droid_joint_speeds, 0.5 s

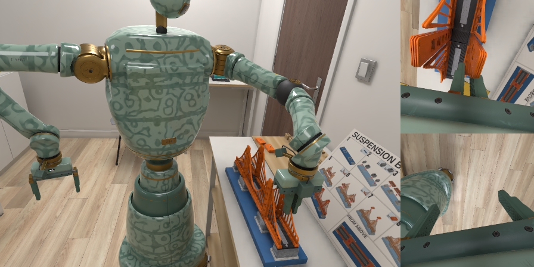R joints -6 101 -57 137 41 -47 85, 152 -398 790, 0 0 -100, 0 -100 0, 110. L joints 86 27 -86 64 113 -102 -127, 594 209 904, -2 1 -100, 27 96 0, 11. Torso joints 326. Base. Camera 965 -249 1376, -81 38 -44, 40 92 5

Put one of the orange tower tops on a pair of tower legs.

[0.00, 0.00, 0.00, 0.01, 0.00, -0.01, 0.01, 0.00, 0.21, 0.25, 0.01, 0.25, 0.25, -0.23, 0.42, 0.90, 0.000, 0.000, 0.000, 0.000]
